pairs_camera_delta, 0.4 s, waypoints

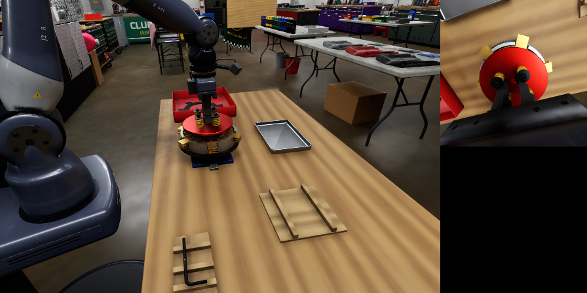R -37 -82 709, 4 86 51, 17 50 -85, 23. Base. Camera 1228, -4 -86 -51

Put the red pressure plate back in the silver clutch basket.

position x=+1 y=+0 z=+0 grip=-23 | base forward=+0 left=+0 turn_left=+0.0
